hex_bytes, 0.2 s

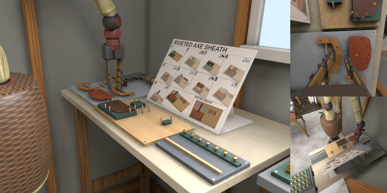R -141 321 1145, 0 100 0, -83 0 -56, 33. Base. Camera 371, 0 32 95, 100 0 0

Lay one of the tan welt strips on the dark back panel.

7FD7E7859800800800C0D800800800
